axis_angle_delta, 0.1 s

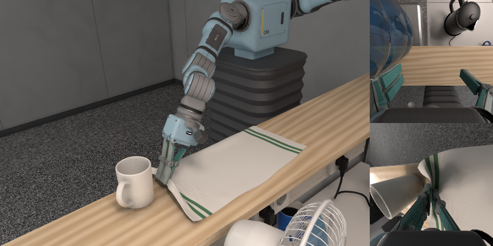R 364 -731 29, 3 -55 -84, 11 83 -54, 3. L 536 86 225, 0 0 -100, 0 -100 0, 120. Camera 960 -1103 511, -72 53 -44, 62 78 -6

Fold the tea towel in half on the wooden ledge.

right position: 0.0 0.0 0.0; rotation: -0.94 -0.24 0.25 0.1; gripper: 0.4
left position: 0.0 0.0 0.0
